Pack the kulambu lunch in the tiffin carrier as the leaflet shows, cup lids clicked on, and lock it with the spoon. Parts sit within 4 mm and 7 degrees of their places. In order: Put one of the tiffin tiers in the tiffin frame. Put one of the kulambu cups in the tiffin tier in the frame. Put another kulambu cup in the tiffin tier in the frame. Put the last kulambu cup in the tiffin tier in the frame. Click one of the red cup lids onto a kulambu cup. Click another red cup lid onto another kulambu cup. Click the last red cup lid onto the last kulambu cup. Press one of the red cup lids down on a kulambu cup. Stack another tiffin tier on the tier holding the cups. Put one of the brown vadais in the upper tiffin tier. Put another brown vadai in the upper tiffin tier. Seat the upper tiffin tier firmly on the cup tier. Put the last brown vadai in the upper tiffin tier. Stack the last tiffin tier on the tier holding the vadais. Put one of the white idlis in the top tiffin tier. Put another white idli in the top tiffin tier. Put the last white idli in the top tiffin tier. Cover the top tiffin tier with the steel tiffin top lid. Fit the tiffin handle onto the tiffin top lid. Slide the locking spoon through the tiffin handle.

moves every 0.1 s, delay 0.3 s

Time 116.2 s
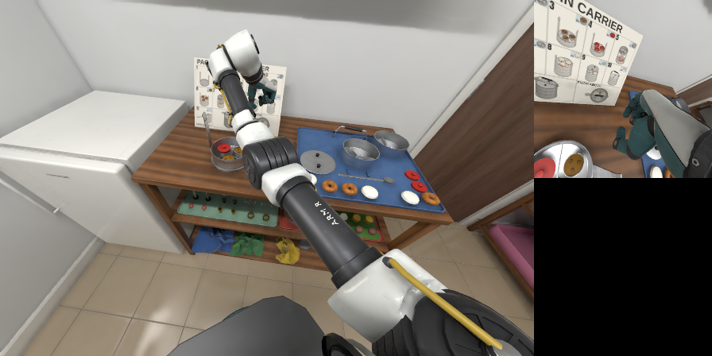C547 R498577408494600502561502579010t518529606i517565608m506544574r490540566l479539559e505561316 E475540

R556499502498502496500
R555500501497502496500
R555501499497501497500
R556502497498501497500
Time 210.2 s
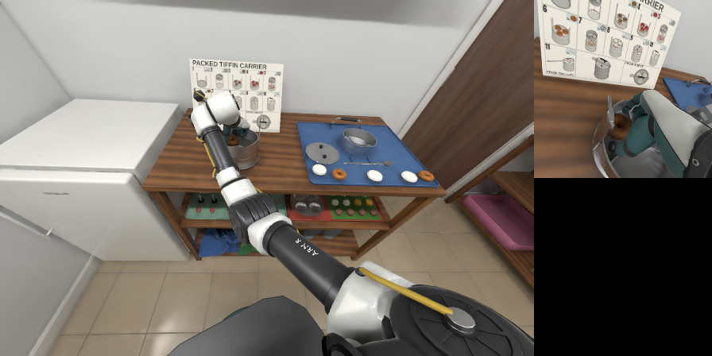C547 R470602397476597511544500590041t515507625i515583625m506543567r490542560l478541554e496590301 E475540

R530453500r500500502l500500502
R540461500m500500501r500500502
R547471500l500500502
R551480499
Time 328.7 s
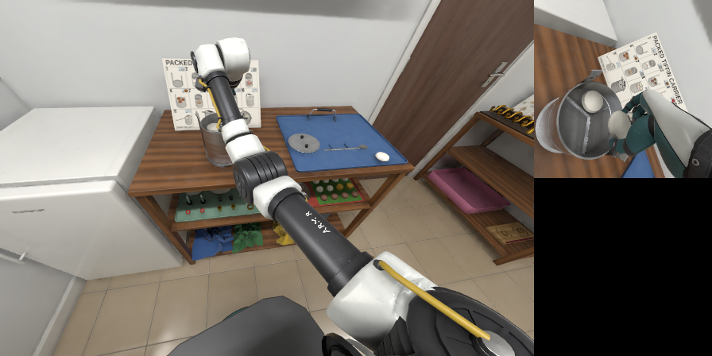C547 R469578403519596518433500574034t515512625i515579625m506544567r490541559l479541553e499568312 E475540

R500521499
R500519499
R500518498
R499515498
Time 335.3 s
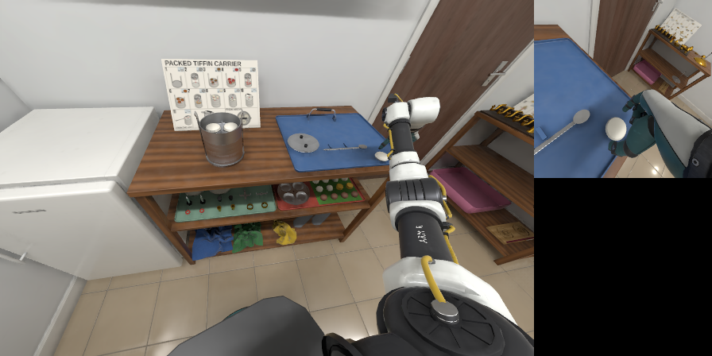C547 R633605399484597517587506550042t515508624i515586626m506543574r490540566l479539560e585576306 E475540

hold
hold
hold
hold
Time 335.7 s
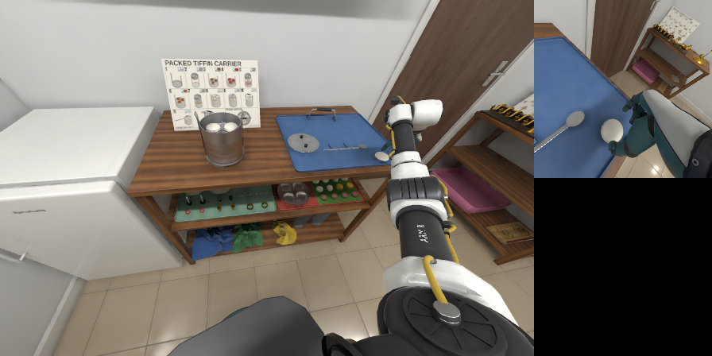C547 R635606398484597517587505549042t515508624i515586626m506543574r490540566l479539560e585576306 E475540

hold
R498497497
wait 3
R498507497
R498516497
R498521497
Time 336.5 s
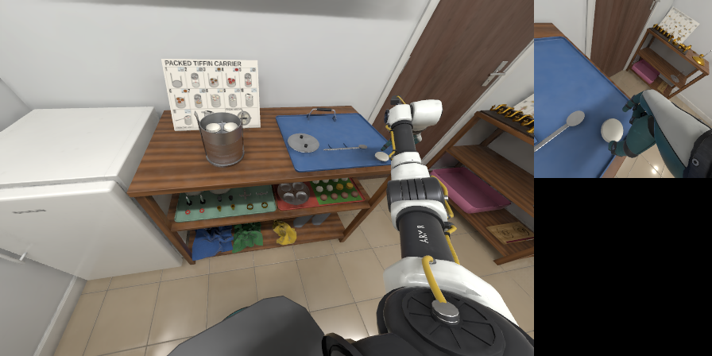C547 R635606398484597517587505549042t515508624i515586626m506543574r490540566l479539560e585576306 E475540

R499519498
R498516498
R498513497
R499509497
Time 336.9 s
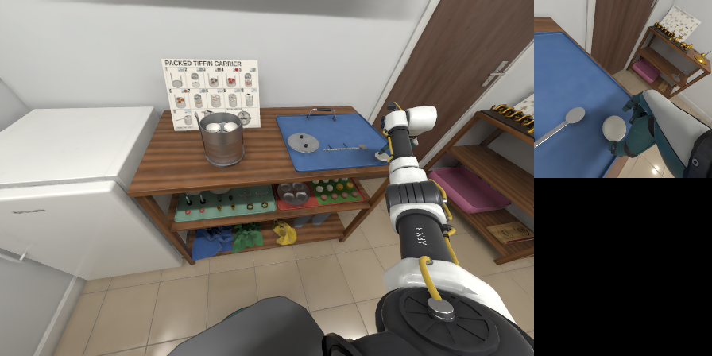C547 R634612398484597517587505549042t515508624i515586626m506543574r490540566l479539560e586579305 E475540

R500505497
R499502497
hold
hold
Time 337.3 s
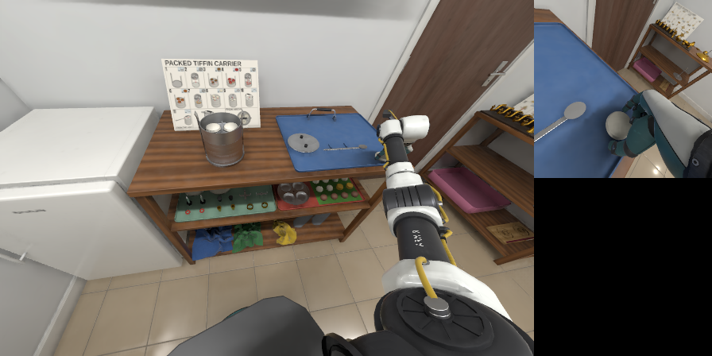C547 R634619398484597517587505549042t515508624i515586626m506543574r490540566l479539560e585581304 E475540

hold
Rt500505500i500496500
hold
Ri500496500
Rt500504500i500495500
hold
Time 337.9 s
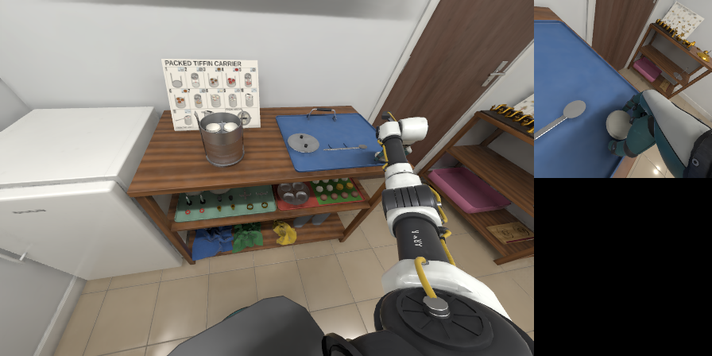C547 R634620398484597517587505549041t515508624i515586626m506543574r490540566l479539560e585581304 E475540

Rt500499500i500500499
Rt500504500i500496500m500500499r500500499l500500499
Rt500505500m500500497r500500497l500500497
Rt500507500i500494500
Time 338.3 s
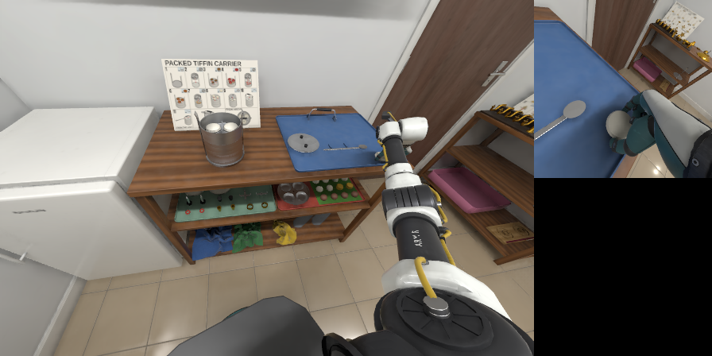C547 R634620398484597517587505549035t515512624i515581626m506543574r490540566l479539560e585581304 E475540

Rm500500497r500500497l501500497
Ri501494499m500500497r500500497l501501498
Rt500507499m500500497l500501498
Rm500500497r500501498
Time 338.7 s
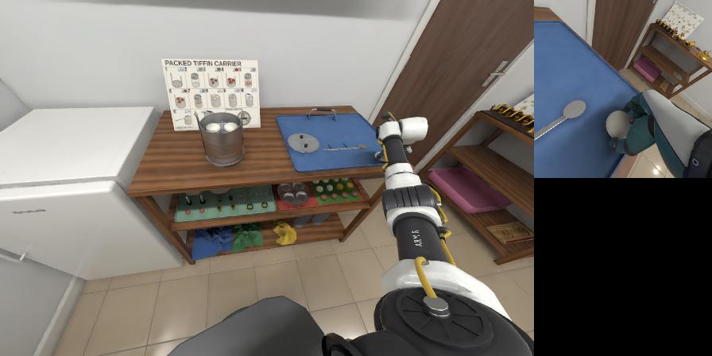C547 R634620398484597517587505549034t515513625i515580626m506544572r490540563l479539557e585581304 E475540

R499492497l500501498
R499481497
R489474499501497500500t500506500m500501499r499501499
R471475502501492500500
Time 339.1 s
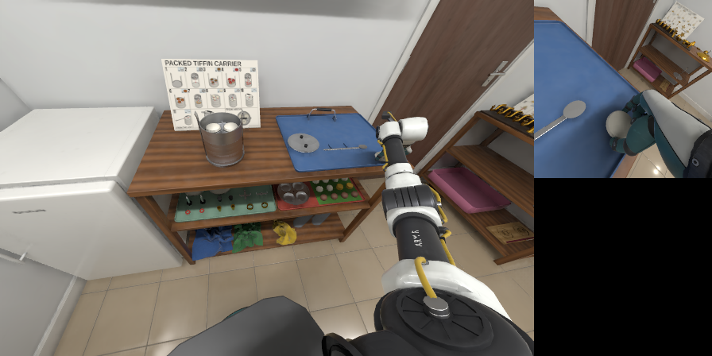C547 R634620398484597517587505549033t515514624i515580625m506544568r491540561l479540555e585581304 E475540

R456480504500487500500
R451483504500483500500
R452486502500481500500
R456487501500480501500
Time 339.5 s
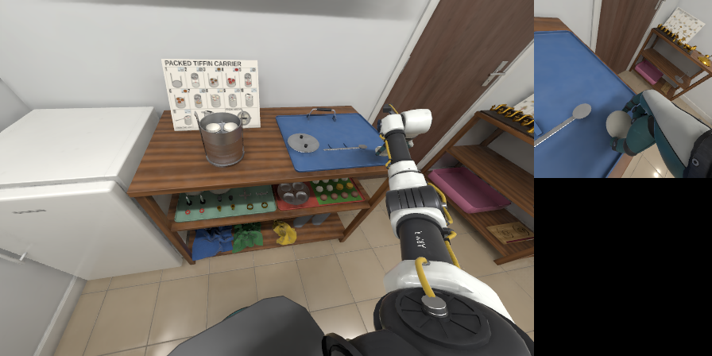C547 R629612399484597517584505554033t515514625i515580625m506544566r490541560l479541553e587581302 E475540

R458488500500480501500
R461489499500481501500
R462489498500481500500
R463489499500481500500
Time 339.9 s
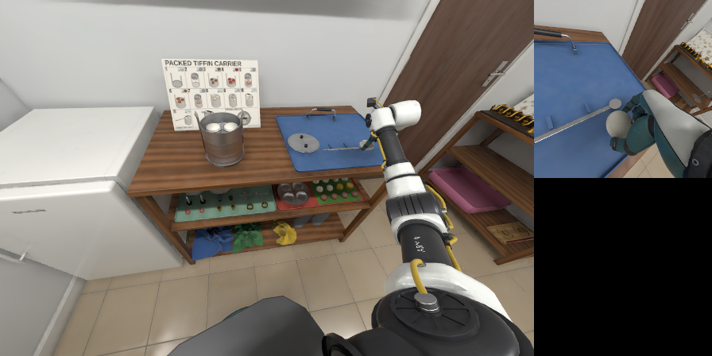C547 R610607401481597512568504573033t515514625i515580625m506545566r490542559l479541553e588584300 E475540

R464490498500481501500
R465490497500481501500
R467490497500481500500
R466490497500481500500
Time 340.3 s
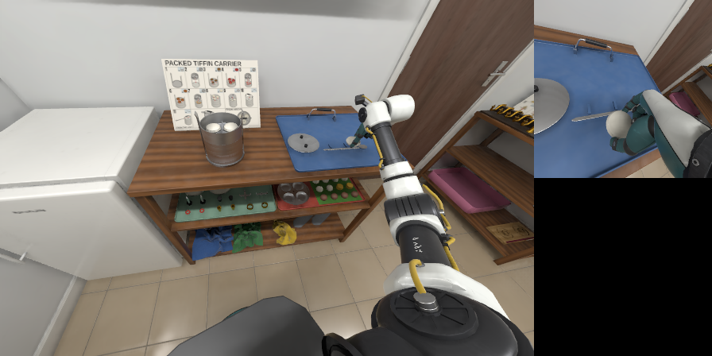C547 R594603401478597506545505589033t515514625i515580625m506545566r490542559l479541553e587585300 E475540

R466491496500481500500
R466491495500481500500
R466491495500481501500
R467490495500481501500t501506499
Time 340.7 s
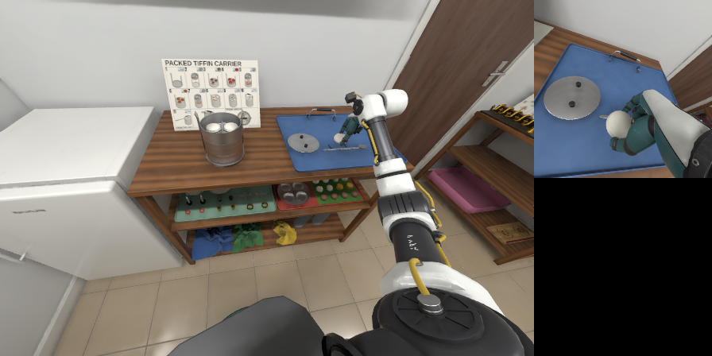C547 R580600400477597500519505598033t515514625i515580625m506545566r490542559l479541553e583586303 E475540

R466490494500481500500
R465490494500481500500
R464490493500481500500
R464491493500481500500
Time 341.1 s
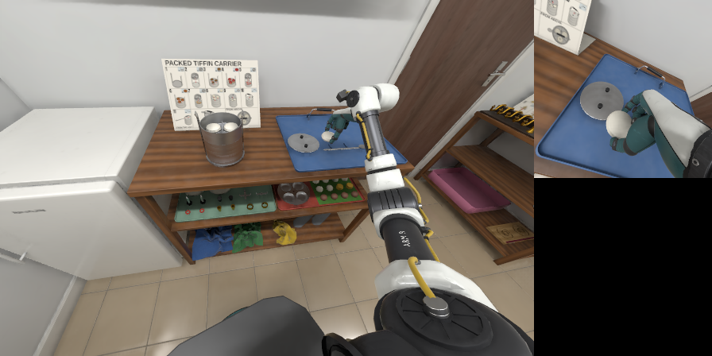C547 R566597399478597493491505599033t515514625i515580625m506545566r490542559l479541553e578586306 E475540

R463491492500482500500
R461490491500482500500
R459489489500481500500
R456489488500481500500
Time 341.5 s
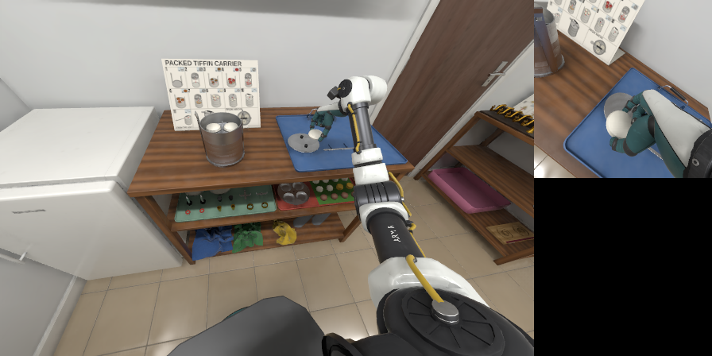C547 R551594396481597488464505593033t516514624i515580625m506545566r490542559l479541553e570586311 E475540

R455490487500482500500
R457490487500485501500
R462491488500488501500
R471493489500491500500
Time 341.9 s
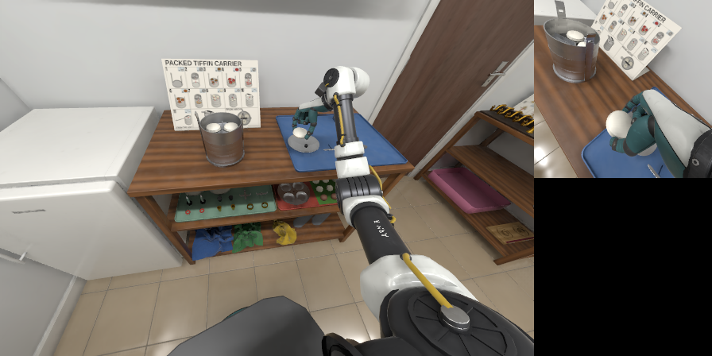C547 R534590392486597483440505580033t516514624i515580625m506545566r490542559l479541553e558585315 E475540

R482495492500495500500
R492497496
hold
hold
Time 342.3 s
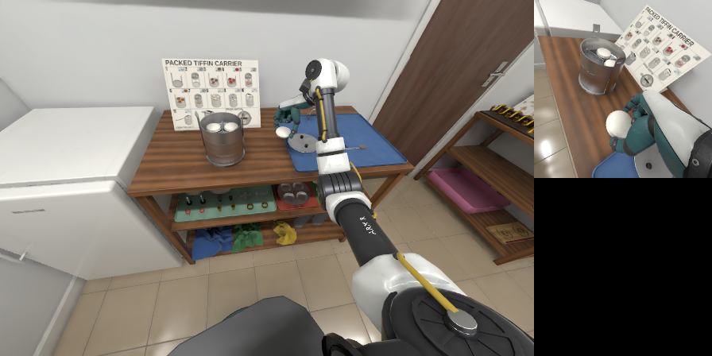C547 R519587388489597481427505568033t516514624i515580625m506545566r490542559l479541553e548584317 E475540

hold
hold
R500499499
hold
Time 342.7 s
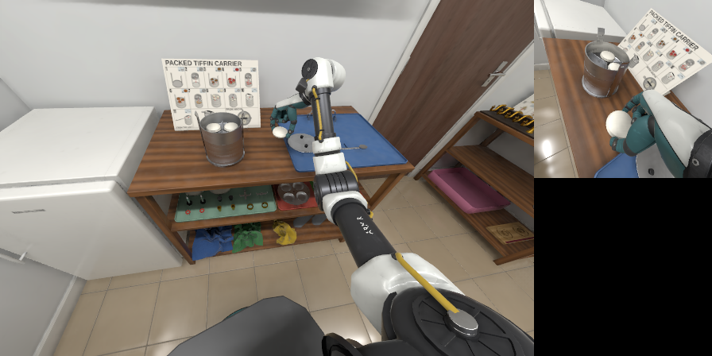C547 R517587387489597480426505567033t516514624i515580625m506545566r490542559l479541553e546585317 E475540

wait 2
B501497505
B503487520
B506476536
B509469546
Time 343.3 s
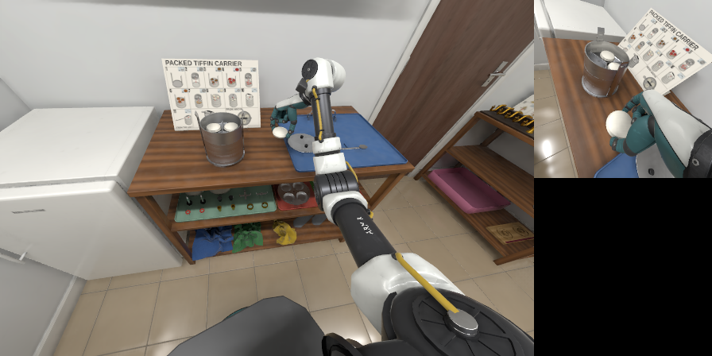C547 R517587387489597480426505567033t516514624i515580625m506545566r490542559l479541553e546585317 E475540

B509470544
B505479531
hold
hold
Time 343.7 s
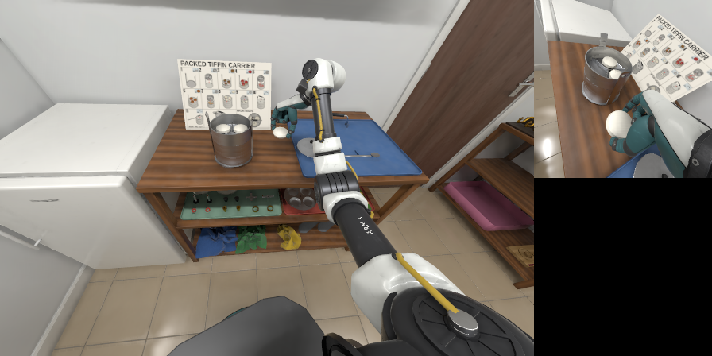C547 R517587388489597481426505567033t516514624i515580625m506545566r490542559l479541553e547585318 E475540

hold
hold
R504501503499500500500
hold
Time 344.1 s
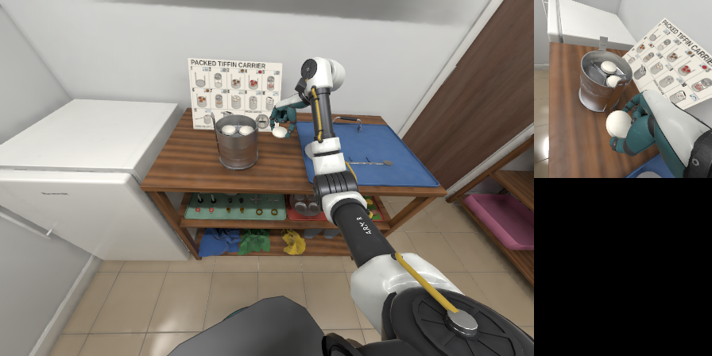C547 R516587387489597481426505567033t516514624i515580625m506545566r490542559l479541553e545585317 E475540

R500498499
hold
hold
R499498498
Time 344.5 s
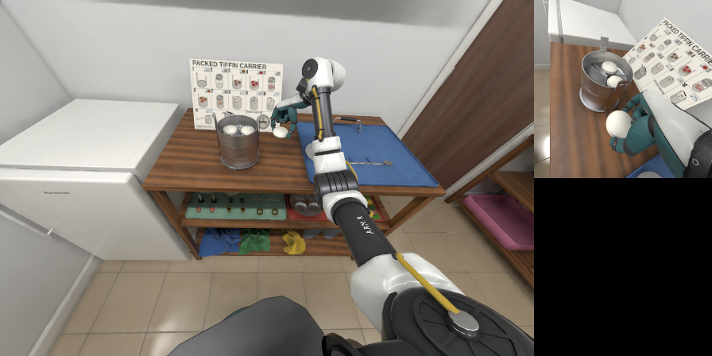C547 R517588388489597480426505567033t516514624i515580625m506545566r490542559l479541553e546584317 E475540

R500498499
R499491499500499500500
R498481498501498501500
R495469498503496504500
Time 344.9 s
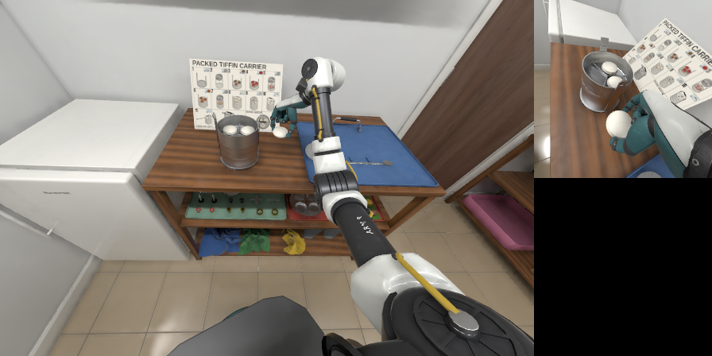C547 R517587388489597480426505567033t516514624i515580625m506545566r490542559l479541553e546584318 E475540

R492461500505493506500
R484459502507490508500
R476463502507488509500
R467473502505487508500
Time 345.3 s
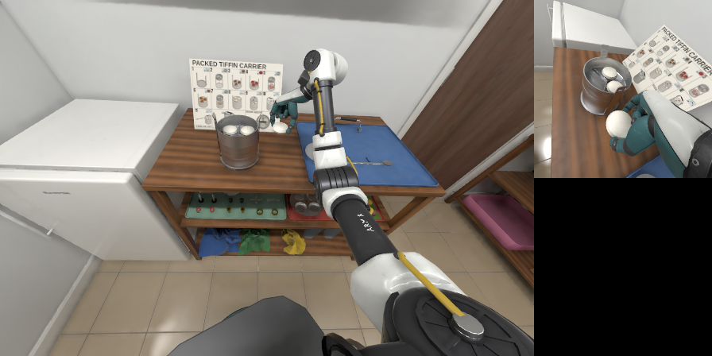C547 R516581388487597481423502564033t516514624i515580625m506545566r490542559l479541553e545581319 E475540

R460482502503485505500
R456493499500484501500
R458500496499484496500
R462506493498485493500
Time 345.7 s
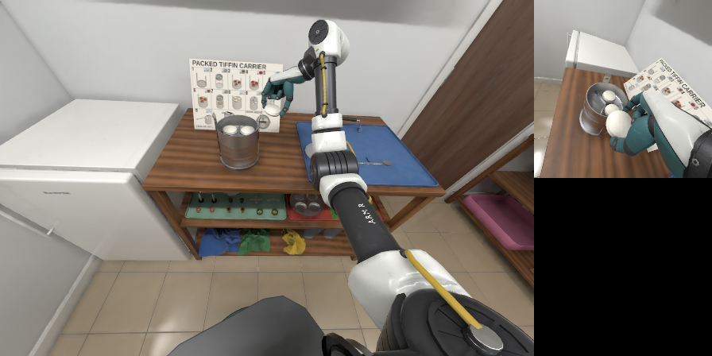C547 R506567390478597487415488550033t516514624i515580625m506545566r490542559l479541553e540571322 E475540

R466510491498486491500
R469515489499487490500
R472519487499488491500
R479520488499490494500
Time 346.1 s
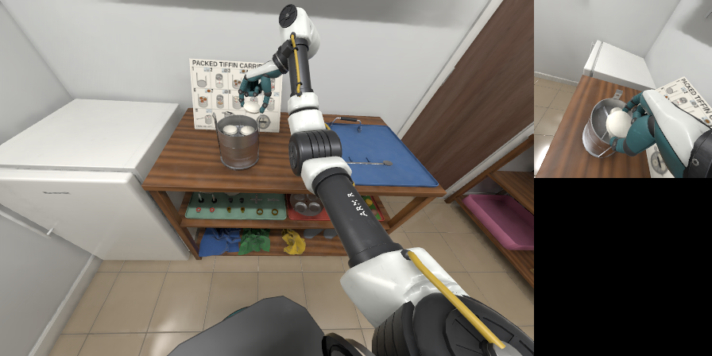C547 R489567389486597481405492529033t516514624i515580625m506545566r490542559l479541553e526558323 E475540

R489518492500494497500
R496512495501497499500
hold
hold
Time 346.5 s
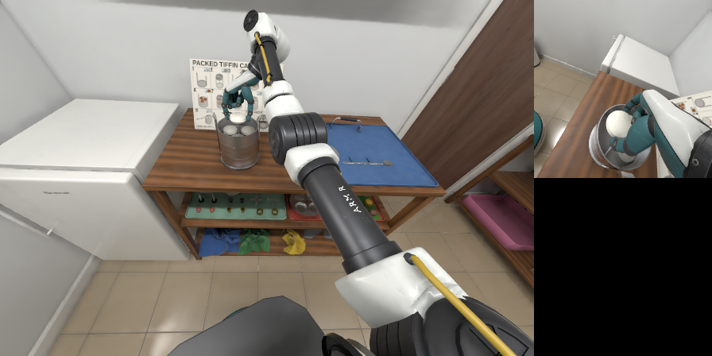C547 R479575385501597477401504512033t516514624i515580625m506545566r490542559l479541553e515549321 E475540

hold
hold
hold
hold
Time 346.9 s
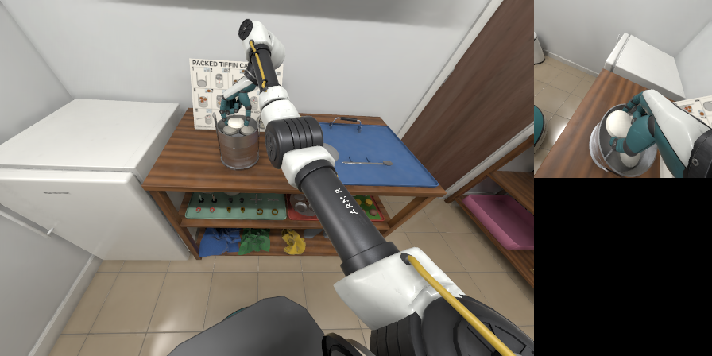C547 R478578384503597478401505509033t516514624i515580625m506545566r490542559l479541553e514551321 E475540

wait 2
R501498496
hold
R500499497
hold
R500501497
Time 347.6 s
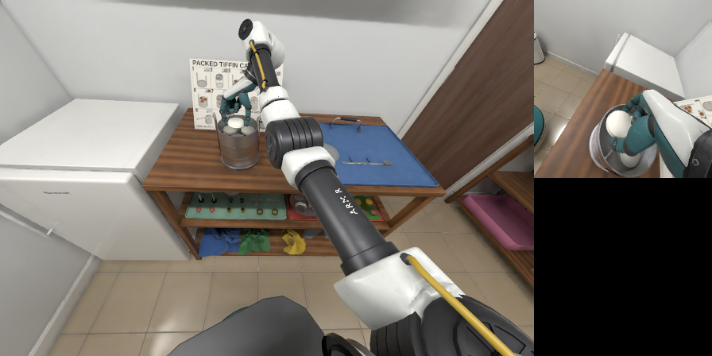C547 R478578384503597478401505509033t516514624i515580625m506545566r490542559l479541553e514552321 E475540

R500508497
R500516497
R500520497
R500520497
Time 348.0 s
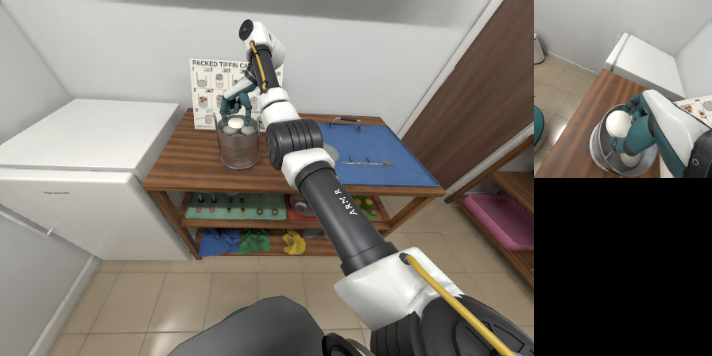C547 R478579384503597478401505509033t516514624i515580625m506545566r490542559l479541553e514553321 E475540

R500518497
R500515497
R500512498
R500510498
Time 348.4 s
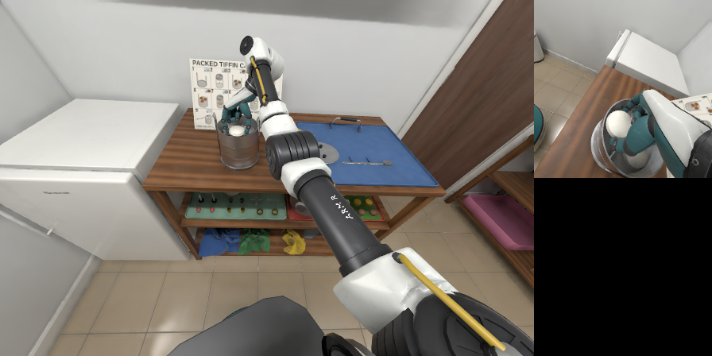C547 R478587384503597478401505509033t516514624i515580625m506545566r490542559l479541553e515560320 E475540

R500507498
R500504498
R500501497
hold
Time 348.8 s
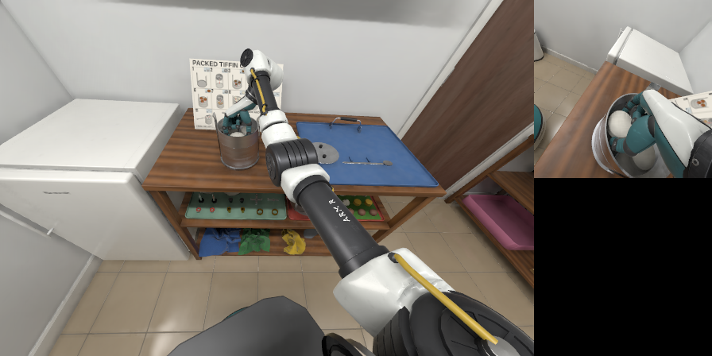C547 R478593384503597477401505509033t516514624i515580625m506545566r490542559l479541553e515564320 E475540

hold
hold
hold
R499499498t500504500i500496500
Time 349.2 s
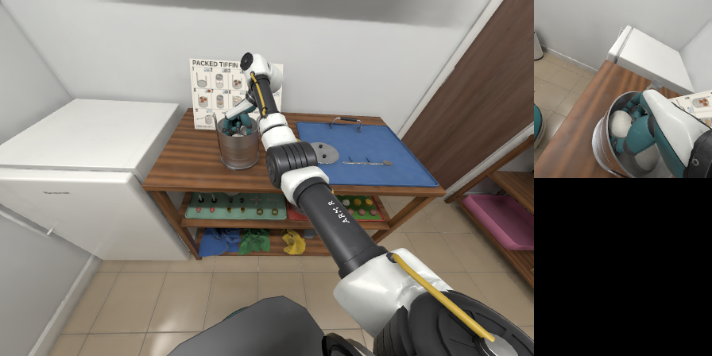C547 R478595384503597478401505509033t516514624i515580625m506545566r490542559l479541553e515566320 E475540

Rt500501500i500499500
Rt500498500i500502500
Rt500497500i500504500
Rt500496500i500504500
hold
Ri500502500
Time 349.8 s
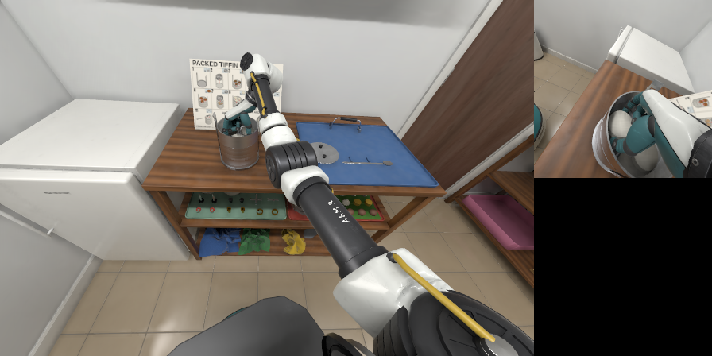C547 R478595384503597478401505509035t516513624i515581625m506545566r490542559l479541553e515565320 E475540

hold
Ri500501500
Ri500501500
hold
R500498498
hold
R500495498
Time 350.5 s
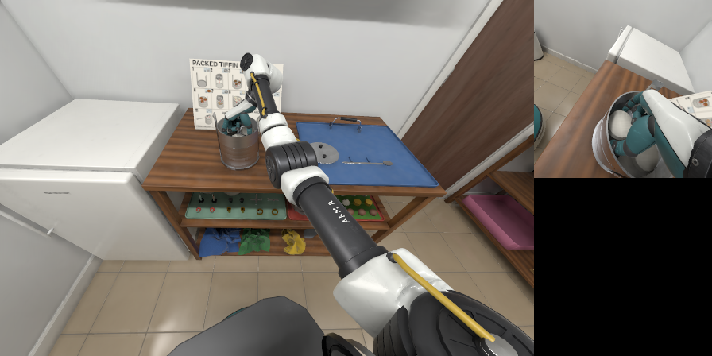C547 R478595384503597477401505509041t516509624i515585625m506545566r490542559l479541553e515566320 E475540

R500485498i500499500m500500501r500500501l500500501
R500473498t500492500i500507500m500499504r500499503
R501461499500502499500t499485500i500512501m500499505r500499505l500499502
R507455502501505499500m500499505
R519458509501509499500t500491500i500508500m500500504r500500502l500500502
R532468516502513499500r500500502l500500502
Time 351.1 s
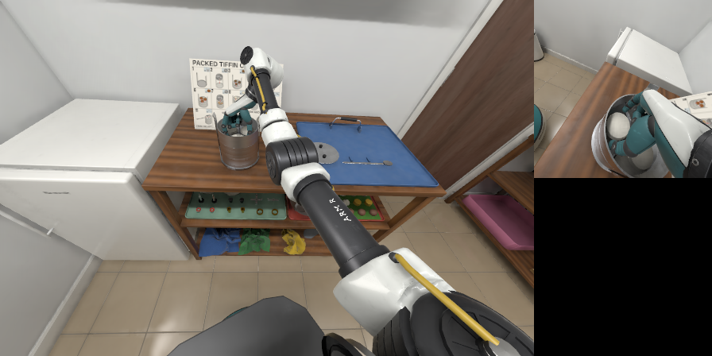C547 R478590384503597478401505509043t516507624i515586625m506544568r490541561l478541554e515562320 E475540

R540478520503516499500
R542487520503518498500m500500501l500500502
R542494517502519498500
R540498514503518498500
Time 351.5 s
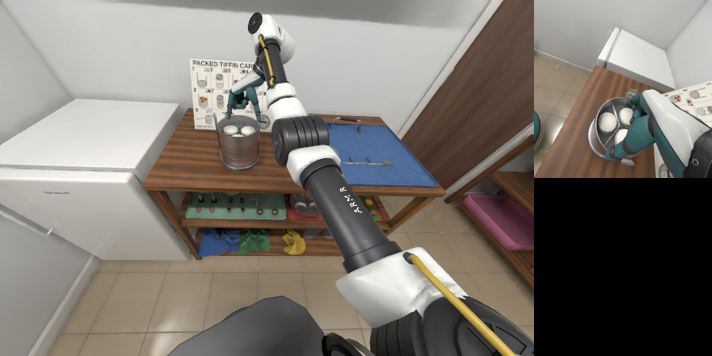C547 R486574389501598479403506522064t515493624i515600626m506543573r490540565l478540556e518550322 E475540

R539503512503518498500
R537505511503518498500
R536507509503518498500l501499501
R535508508503518498500
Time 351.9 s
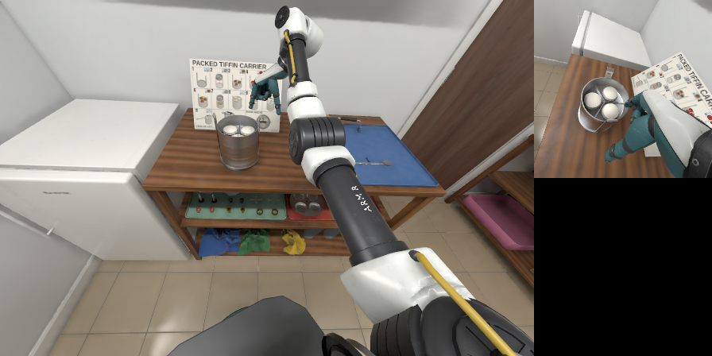C547 R503571397498598482412507547064t515493625i515600625m506543574r490540566l478540558e527553324 E475540

R535510506503518498500
R535511505502518498500
R535513504502518498500
R534514504503518498500
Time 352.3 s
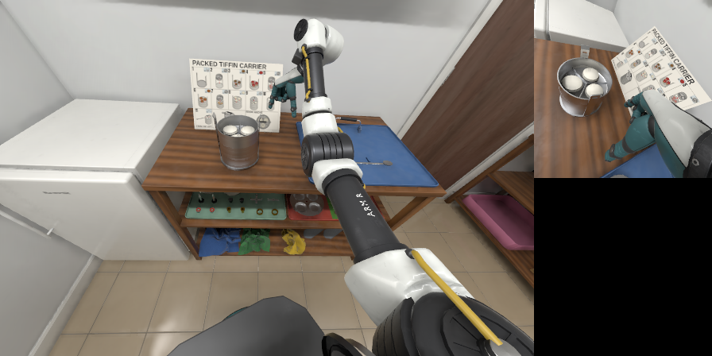C547 R519574402497599487427507568064t515493625i515600625m506543574r490540566l479539559e536562324 E475540

R534516503503518498500
R535517501503518498500
R536519500503518498500
R537522499503518498500
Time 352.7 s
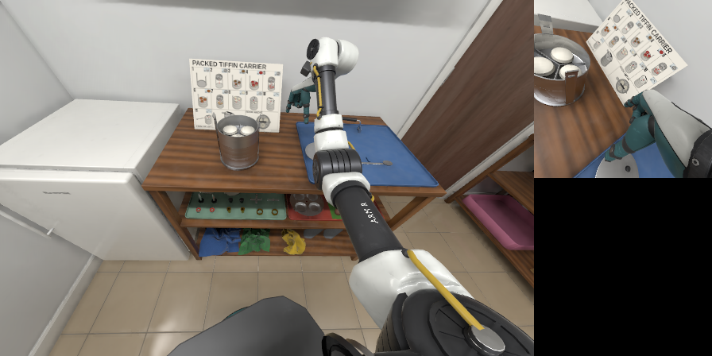C547 R533580405497600491448506585064t515493625i515600626m506543574r490540566l479539559e544572322 E475540

R538525498502518498500
R538527496502517498500
R536526495502515498500
R531524494502512498500
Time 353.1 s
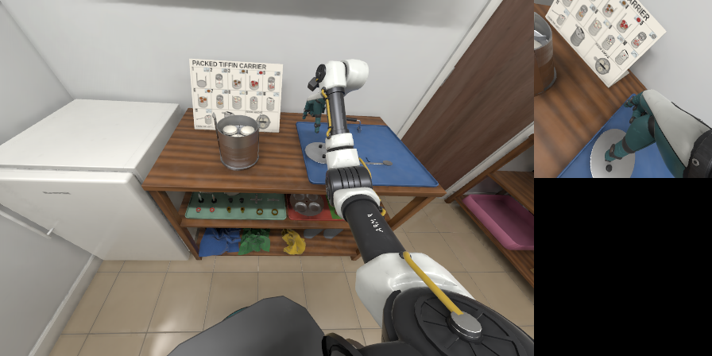C547 R549589406498600496473503596063t515493625i515600626m506543574r490540566l479539559e554582317 E475540

R523519495502508499500
R514514496501505499500
R506506497
hold
